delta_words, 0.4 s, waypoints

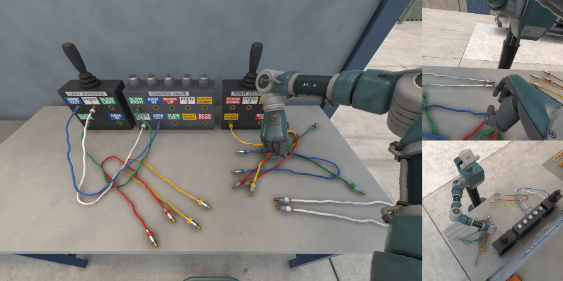R 238 412 333, 43 89 -18, -38 0 -93, 11, tips 17 28 106, 17 65 107, 6 43 74, -10 40 66, -21 39 60. Base. Head 0 47. Camera 522, 0 73 68, 100 0 0

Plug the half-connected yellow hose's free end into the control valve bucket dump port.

R left 31 near 6 cw 35 tipright 1 open 1t500499500i500500500m500500500r500500500l500500499 B500500500 E498499
